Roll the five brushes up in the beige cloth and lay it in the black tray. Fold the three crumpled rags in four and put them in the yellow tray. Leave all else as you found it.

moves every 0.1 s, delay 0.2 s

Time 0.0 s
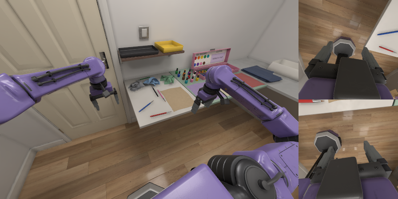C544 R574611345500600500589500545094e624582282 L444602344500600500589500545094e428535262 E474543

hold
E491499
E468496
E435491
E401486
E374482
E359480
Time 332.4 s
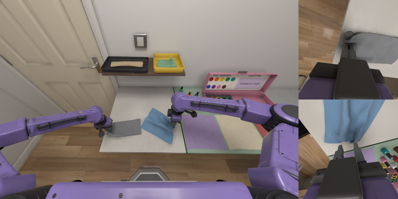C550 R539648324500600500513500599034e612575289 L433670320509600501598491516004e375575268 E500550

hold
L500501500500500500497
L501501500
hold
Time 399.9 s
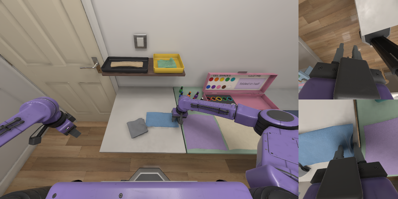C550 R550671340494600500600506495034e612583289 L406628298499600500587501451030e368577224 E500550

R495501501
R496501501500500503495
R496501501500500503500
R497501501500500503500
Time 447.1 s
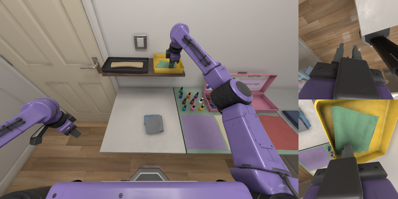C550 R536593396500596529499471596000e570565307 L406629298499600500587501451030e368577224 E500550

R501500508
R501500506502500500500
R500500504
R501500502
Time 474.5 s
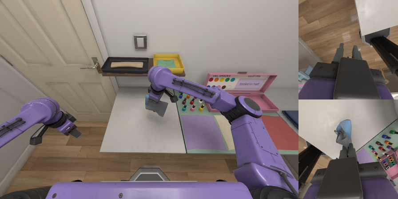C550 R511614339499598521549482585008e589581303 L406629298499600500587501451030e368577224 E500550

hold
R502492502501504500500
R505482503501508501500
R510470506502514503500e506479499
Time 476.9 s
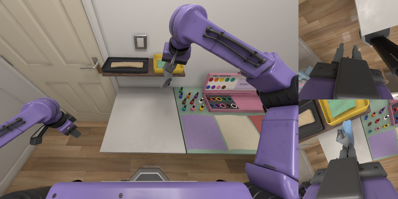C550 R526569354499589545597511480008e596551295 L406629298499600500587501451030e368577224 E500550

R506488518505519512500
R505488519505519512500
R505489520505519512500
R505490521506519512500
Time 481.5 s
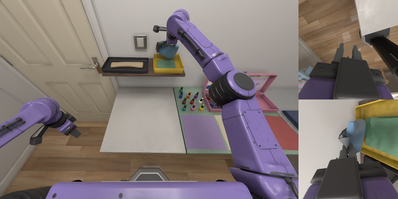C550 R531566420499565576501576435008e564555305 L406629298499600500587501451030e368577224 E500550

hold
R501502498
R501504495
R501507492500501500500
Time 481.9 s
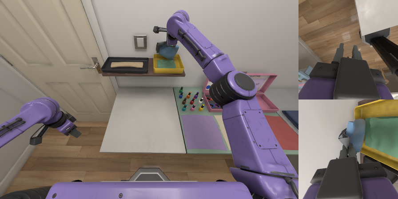C550 R531566420499565576501576435008e564556305 L406629298499600500587501451030e368577224 E500550

R502509489499501500500
R501511486498501500500
R501513484497500500500
R500514484497500500500
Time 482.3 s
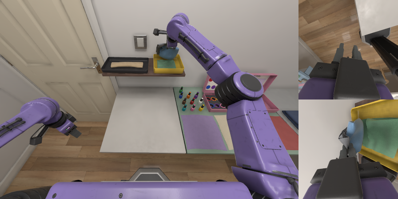C550 R531569417500565576501576435008e569556305 L406629298499600500587501451030e368577224 E500550

R501515484497500500500
R500515484497500501500
R500516484496500501500
R500516485496500500500e513507498
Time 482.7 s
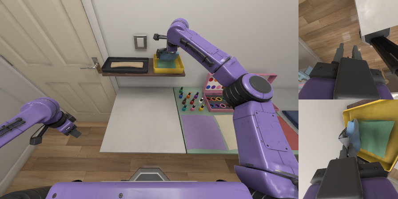C550 R531574412500567574501574433008e577557304 L406629298499600500587500451030e368577224 E500550

R501516486496500500500
R501514489497500500500
R501512492
R501507495498500500500
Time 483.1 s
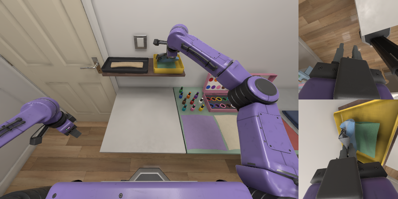C550 R531579407499570571501571430008e582559304 L406629298499600500587500451030e368577224 E500550

hold
hold
R500500500
hold
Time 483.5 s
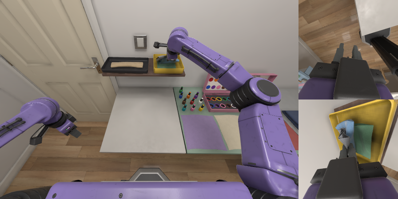C550 R531581405499572570501570428008e584560303 L406629298499600500587501451030e368577224 E500550

hold
R500502498
R500504496
R500507494499501500500
R499509492498500500500
R499510491497500500500
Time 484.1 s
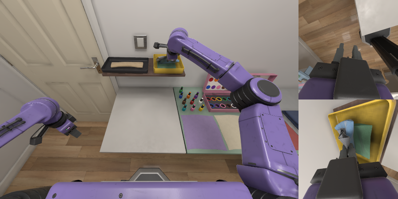C550 R531582404499572570501570428008e584560303 L406629298499600500587501451030e368577224 E500550

R499511491497500500500
R500511493
R500510494498500500500
R500510495497500501500
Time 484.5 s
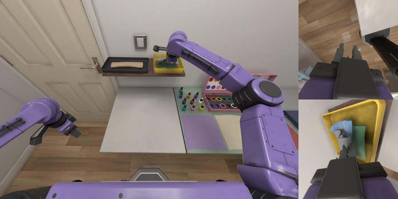C550 R531586401500574567501567426008e586561303 L406629298499600500587501451030e368577224 E500550

R500509495e502507501
R500509496497500500500e500505501
R500507498e500505501
R500504499
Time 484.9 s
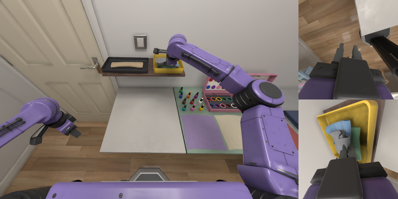C550 R531589400499576565500565424008e587562303 L406629298499600500587501451030e368577224 E500550

hold
hold
hold
hold
hold
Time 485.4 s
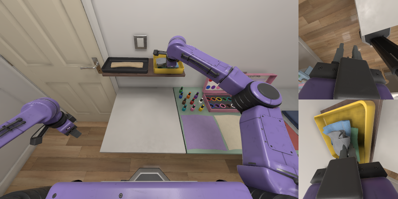C550 R531591399500577564501564423008e587563303 L406629298499600500587501451030e368577224 E500550

R500498501500501500507
R500497503500500500518
R500496504
R500496505
R500495502
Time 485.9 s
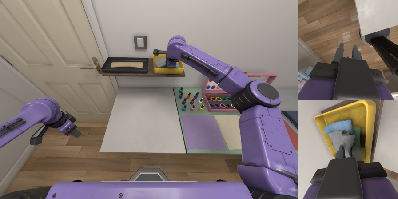C550 R531591400500577564501564423026e587563303 L406629298499600500587501451030e368577224 E500550

R500495499
R501493495
R501492492
R501490490
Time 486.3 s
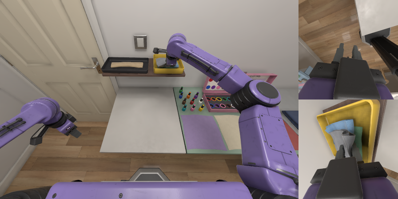C550 R531589400500577564501564423026e586562303 L406629298499600500587501451030e368577223 E500550

R500490489
R500489489
R500488488
R500488488
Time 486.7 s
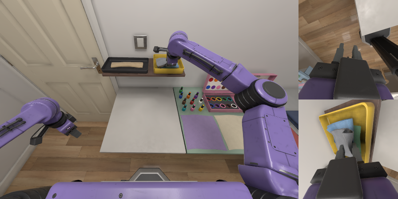C550 R531586397500576564501564424026e588561302 L406629298499600500587501451030e368577224 E500550

R500488488
R500487487
R500486487e506497496
R500486486
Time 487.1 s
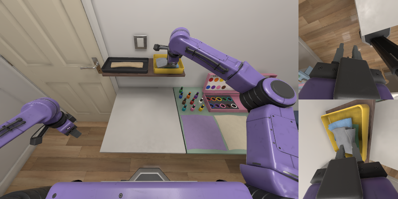C550 R531581393499576564501564424026e590558301 L406629298499600500587501451030e368577224 E500550

R500486487
R500490491
hold
R500499498
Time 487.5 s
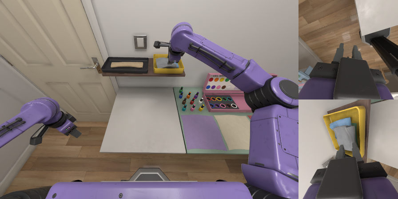C550 R531576388499576565501565424026e592557299 L406629298499600500587500451030e368577224 E500550

hold
hold
R499498504500500500497
R497496510501500500490
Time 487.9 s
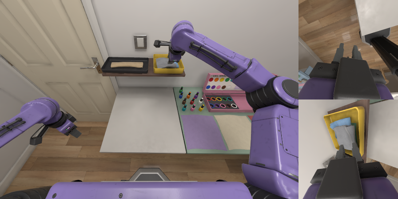C550 R531576387500577564501564423026e592556299 L406629298499600500587501451030e368577223 E500550

R495494518
R493493524502499499493
R491494527
R490495527502498499500e474503509
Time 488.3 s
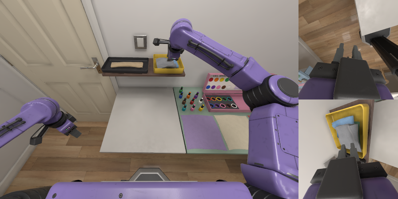C550 R530574392500576565501565424007e590555300 L406629298499600500587501451030e368577224 E500550

R490498526
R491500525
R491504523500501500500
R491507521500501501492
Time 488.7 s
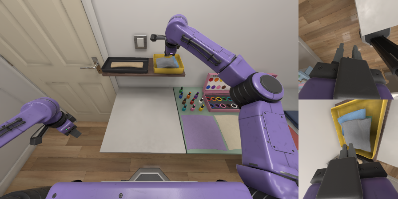C550 R527573401499575566503566425008e581555303 L406629298499600500587501451030e368577224 E500550

R491510519499501501500
R492512518499501501500
R494512514
R495511510500501501500
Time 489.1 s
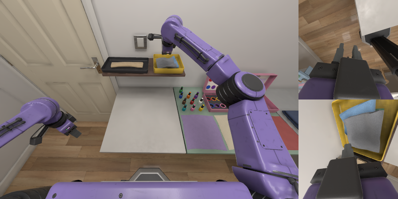C550 R524575408499576565502565424000e570556305 L406629298499600500587501451030e368577224 E500550

R497507506500501500500
hold
R500500501500500500500
hold
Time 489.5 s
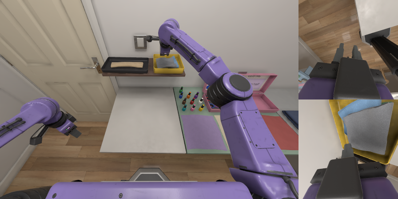C550 R522579412500577564500564423000e563557306 L406629298499600500587501451030e368577224 E500550

hold
R501499500500497498510
R501499500500494495509
R502498499500489491500
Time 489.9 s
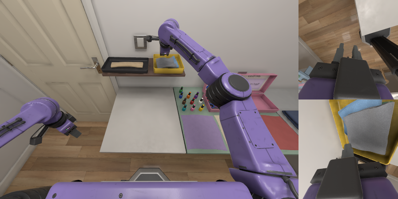C550 R522579412499577564500564423000e563557306 L406629298499600500587501451030e368577224 E500550

R503498499500486488505
R504498499499483486500
R505499499499482486505e503503501
R505499499499482486500
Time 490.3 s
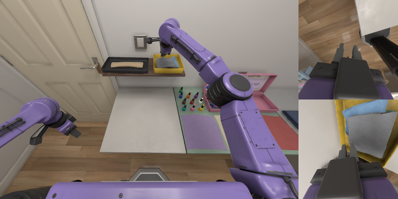C550 R523578411499577564517563425013e563557306 L406629298499600500587501451030e368577224 E500550

R505500499500483486505
R504500500500483485500
R504500500500483485505
R504499500499482486500
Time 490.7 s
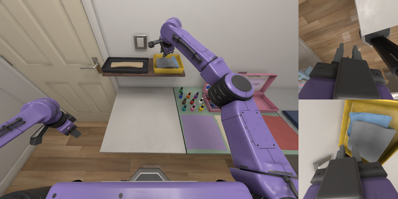C550 R524578411499577564543558431023e565558306 L406629298499600500587501451030e368577223 E500550

R505499499499482486505
R505500499499482486500
R506500500500483486505
R506501500499483486500
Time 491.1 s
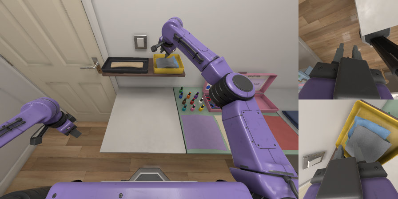C550 R526578411499578563566548442033e565558306 L406629298499600500587501451030e368577224 E500550

R506501500499482486505
R506501500499482486500e502504501
R506501500499482486505
R506502500499482486500
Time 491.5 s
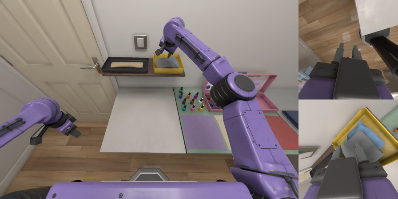C550 R528578411499578562584534458043e566557306 L406629298499600500587501451030e368577224 E500550

R507503500499483486505
R506503500499483486500
R505503500499482486505
R504503501499482486500
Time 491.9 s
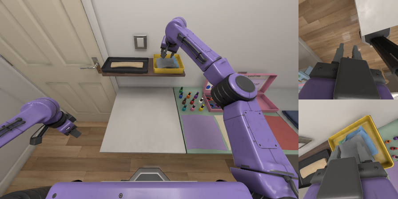C550 R530579411499579561597517480053e568558306 L406629298499600500587501451030e368577224 E500550

R503504501499483487500
R502507502500489491500
R500510502
R500512503500498499500
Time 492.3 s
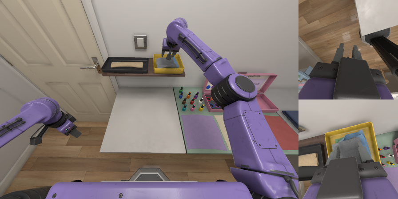C550 R531580412499580560600503498058e567559306 L406629298499600500587501451030e368577224 E500550

R500513503
R501512503
R500512503
R500510502
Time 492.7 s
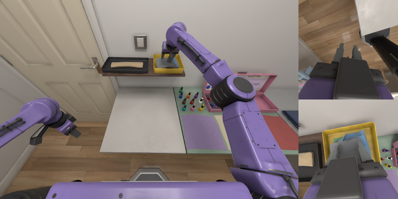C550 R531584413499580560600500501058e568560306 L406629298499600500587501451030e368577224 E500550

R500509502
R500508502
R501508502e499507502
R500507502
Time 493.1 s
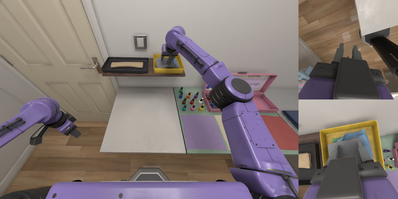C550 R531588413499580560600500501058e568562307 L406629298499600500587501451030e368577224 E500550

R500505501
hold
hold
hold
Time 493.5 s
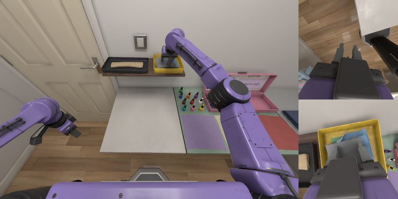C550 R531590414499580560600500501058e567563307 L406629298499600500587501451030e368577224 E500550

R500499501
R500497501
R500494501500501499500
R500492500
R500488501502501499500
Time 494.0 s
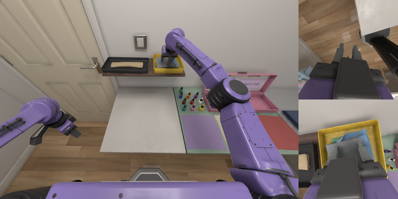C550 R531589414499580560600500501058e567563307 L406629298499600500587501451030e368577224 E500550

R500484502503500500500
R500481504504500500500
R501481504504500500500
R500484504504500500500
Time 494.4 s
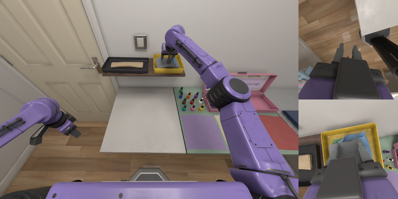C550 R531585415500579562600500500058e566562307 L406629298499600500587501451030e368577224 E500550

R500487503503500500500
hold
hold
R500499500
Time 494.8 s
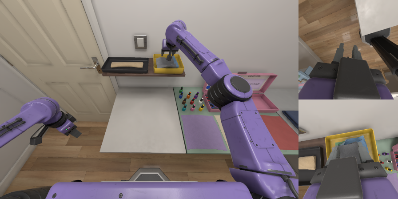C550 R531580416500576565600500500058e565559306 L406629298499600500587501451030e368577224 E500550

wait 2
R501499500501497498497
R503499500501494495492
R505498500501490491500
R506498500501487488494
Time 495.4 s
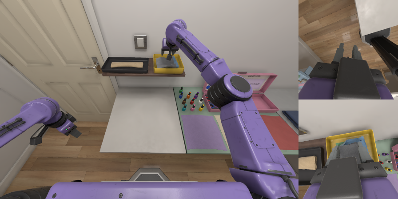C550 R531579416500576565600499501055e565559306 L406629298499600500587501451030e368577224 E500550

R506497500501485486500
R506498500501484485495
R506498501502484485500e508504500
R506498501502484486494
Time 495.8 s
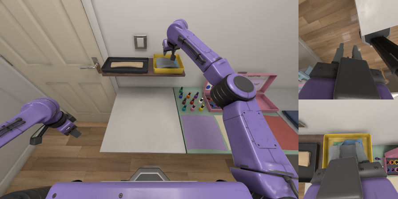C550 R533579416500575567598486515044e567559306 L406629298499600500587501451030e368577224 E500550

R506498501501484486500
R507498501501484486495
R506498501501484485500
R506499501502484485495
